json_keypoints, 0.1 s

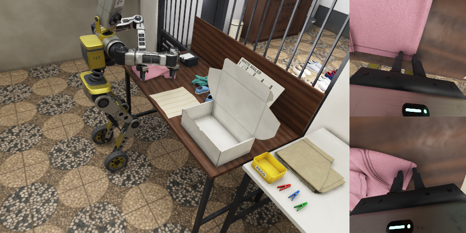R 490 -126 795, 0 0 -100, -1 -100 0, 25. L 265 -60 794, 0 0 -100, -1 -100 0, 25. Base. Camera -449 -1559 1824, 44 63 -64, 85 -52 8
{"right": {"points": [490.1, -126.0, 914.7, 490.5, -103.3, 794.7, 490.0, -148.5, 794.6]}, "left": {"points": [264.6, -60.0, 914.5, 264.3, -82.1, 794.4, 264.8, -37.6, 794.5]}, "base": [0.0, 0.0, 0.000]}

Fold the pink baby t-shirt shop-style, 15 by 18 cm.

{"right": {"points": [490.2, -126.2, 912.9, 490.4, -106.3, 793.0, 490.0, -145.5, 792.9]}, "left": {"points": [264.3, -57.9, 912.5, 264.0, -77.6, 792.5, 264.5, -38.1, 792.5]}}
